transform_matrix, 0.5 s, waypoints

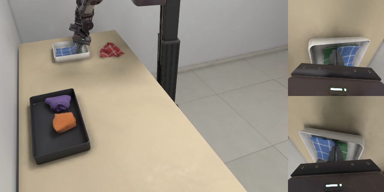R 524 -211 48, 34 30 -89, -90 -18 -41, 3. L 507 -62 48, 42 -7 -90, 90 13 41, 2. Base. Camera 388 1526 803, -17 -79 -60, -98 21 0
right matrix: 0.283 -0.895 0.344 0.524 -0.936 -0.180 0.302 -0.211 -0.208 -0.408 -0.889 0.048; gripper: 0.003
left matrix: -0.092 0.901 0.423 0.507 0.989 0.134 -0.070 -0.062 -0.119 0.412 -0.903 0.048; gripper: 0.002
base: 0.000 0.000 0.000

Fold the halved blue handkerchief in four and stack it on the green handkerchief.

right matrix: 0.276 -0.909 0.312 0.507 -0.937 -0.183 0.296 -0.213 -0.212 -0.374 -0.903 0.036
left matrix: -0.097 0.916 0.389 0.490 0.988 0.137 -0.075 -0.064 -0.122 0.377 -0.918 0.036
